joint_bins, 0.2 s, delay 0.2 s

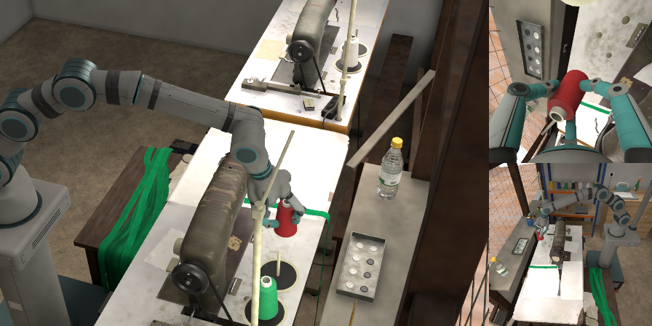R joints 76 34 11 62 6 51 -152, 170 -758 207, 17 -33 -93, 32 91 -26, 47, tips 0 -33 178, 26 15 178, -32 20 178. Camera -1024 -1015 1454, 72 22 -66, 31 -95 1

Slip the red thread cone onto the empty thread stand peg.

133 129 120 117 124 146 135 45 128 128 128 128 128 128 128 128 128
